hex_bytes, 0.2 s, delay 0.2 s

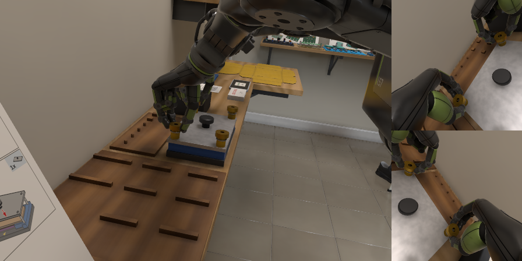R 20 256 881, 0 100 0, -98 0 -22, 16, tips 11 30 123, 24 62 125, 6 59 123, -10 43 56, -22 42 51. L -15 254 699, 0 100 -1, 79 -1 -61, 19, tips 15 -29 124, 23 -62 125, 6 -63 125, -10 -43 56, -22 -42 51. Base. Camera 327, 3 35 93, 100 -10 0

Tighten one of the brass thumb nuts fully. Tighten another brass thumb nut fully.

8137FD7FF7FD803992FFF8098117F08017F77F480080080080080080080080080080080080081480E987F81800800800800800800800800800800800800800800800800800800
